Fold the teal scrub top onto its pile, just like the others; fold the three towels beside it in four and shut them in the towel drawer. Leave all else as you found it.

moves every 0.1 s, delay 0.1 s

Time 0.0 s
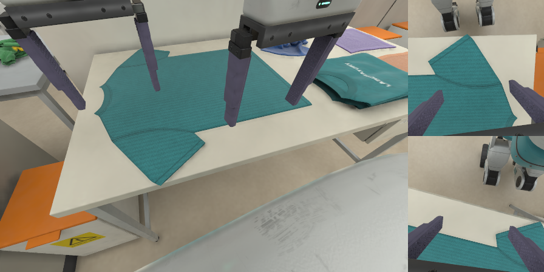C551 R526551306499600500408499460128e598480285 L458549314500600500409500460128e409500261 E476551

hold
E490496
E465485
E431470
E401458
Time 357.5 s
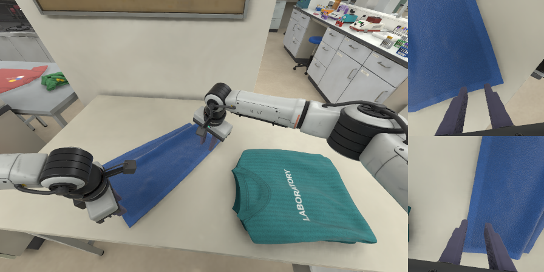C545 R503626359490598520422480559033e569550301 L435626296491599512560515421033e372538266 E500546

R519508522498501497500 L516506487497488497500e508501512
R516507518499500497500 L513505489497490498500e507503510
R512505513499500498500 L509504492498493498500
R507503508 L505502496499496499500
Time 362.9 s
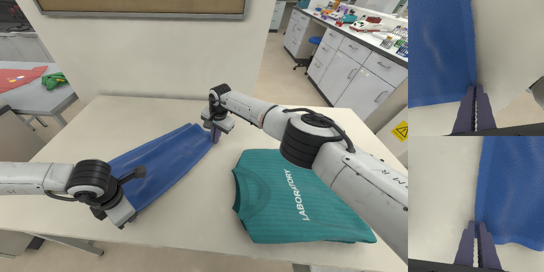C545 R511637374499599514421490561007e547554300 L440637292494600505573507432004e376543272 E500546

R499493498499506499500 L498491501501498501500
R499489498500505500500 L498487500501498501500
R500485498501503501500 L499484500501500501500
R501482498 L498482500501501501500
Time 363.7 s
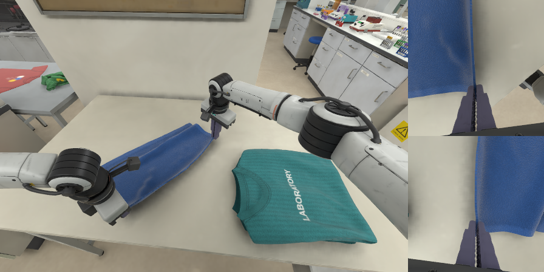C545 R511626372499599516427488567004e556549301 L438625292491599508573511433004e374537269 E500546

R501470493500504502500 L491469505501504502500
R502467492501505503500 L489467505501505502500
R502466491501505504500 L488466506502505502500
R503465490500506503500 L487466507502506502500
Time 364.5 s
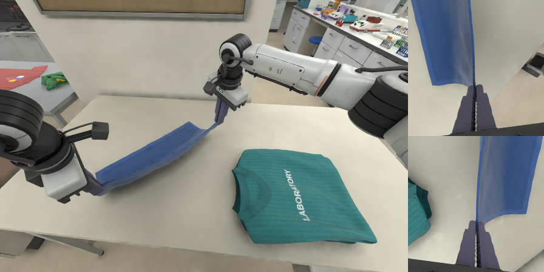C545 R513597364493598519439481577004e573536301 L429597298489598515561519423004e368529257 E500546

R502475488500506502500 L486475509501506501500e496494488
R502478487500506502500 L487478508501506501500e496493488
R501480486500507502500 L487480508501507501500e497497490
R501482485500507502500 L488481508501507501500
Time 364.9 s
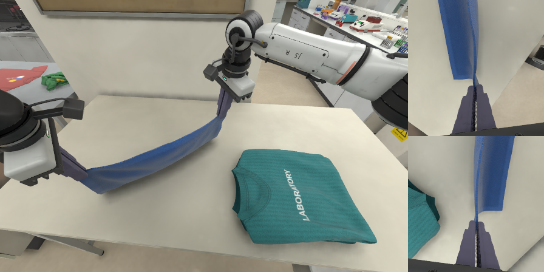C545 R514586359491598520448478582004e579531300 L423586301489598518552521417004e366526252 E500546

R501482484500507501500 L487482508501507501500
R500481483500507501500 L487482508501507501500
R500482482499507502500 L487482508501508501500
R500483482499507502500 L488482509501508500500
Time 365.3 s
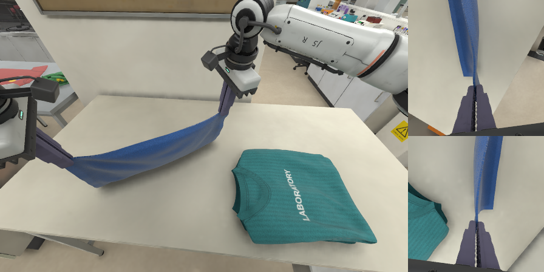C545 R514578351491597522458476587004e583527298 L417578305490597520543522412004e365526248 E500546

R500484481500508501500 L488483508501508500500
R499484479500508501500 L488484508501508500500
R498484478500508501500 L488484508501508500500
R498485478500508501500 L489485509501508500500
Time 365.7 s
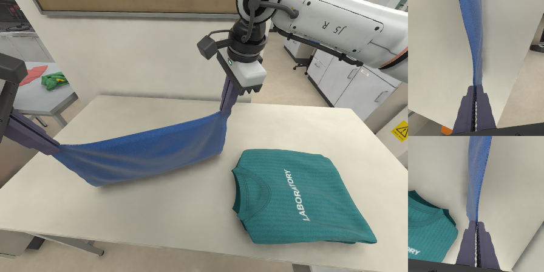C545 R514571343491597523469475592004e586524296 L412570309493597523531524408004e364526245 E500546

R498486477500509502500 L489486509501509500500
R497487475500509502500 L489487509501509500500
R496488475500509501500 L490488509501509500500
R495489474500509501500 L490489509501510500500
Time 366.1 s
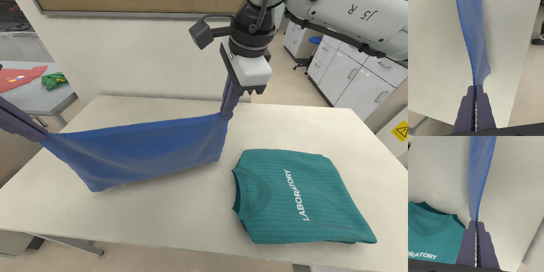C545 R512564333492597525482474595004e587520295 L407564312497597524519525405004e363527244 E500546

R494490473500509501500 L490490509501510500500
R494491473499509501500 L491491509501510500500
R493493472499509501500e495479495 L492493509500510500500
R492494472500510501500 L492494510500510500500
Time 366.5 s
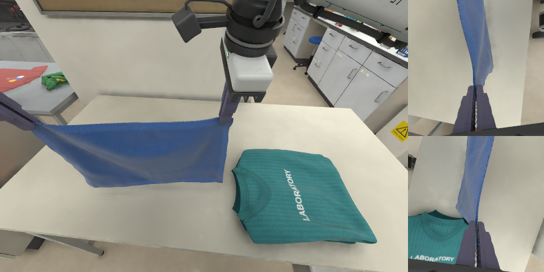C545 R510560321494596526495474596004e586516294 L403559316501597526504526403004e363526244 E500546

R492495473500510501500 L493495509500509499500
R495498483 L496497505501506499500
R498499494499502500500
hold
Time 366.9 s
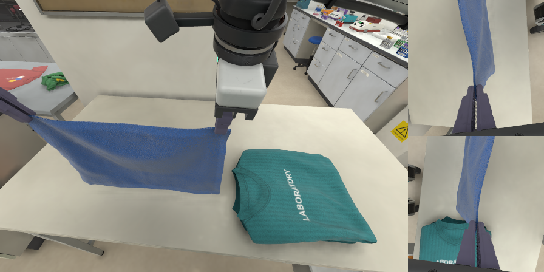C545 R507558311496596527508473596004e583509293 L400557320506597525492526404004e364526244 E500546

hold
hold
hold
hold
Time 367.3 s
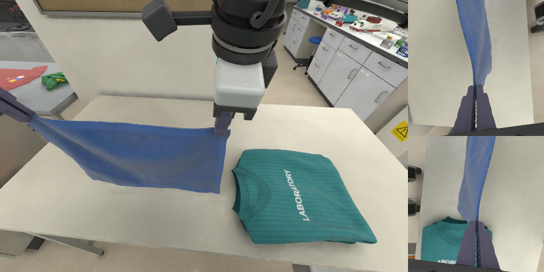C545 R507558310497596526508474596004e583509293 L400557320505596526492526404004e364526244 E500546

hold
hold
L500500500499500500500
hold
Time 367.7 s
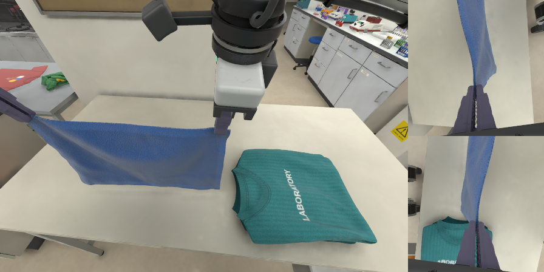C545 R507558310497596526508474596004e583509293 L400557320505596526492526404004e364526244 E500546

hold
hold
hold
hold
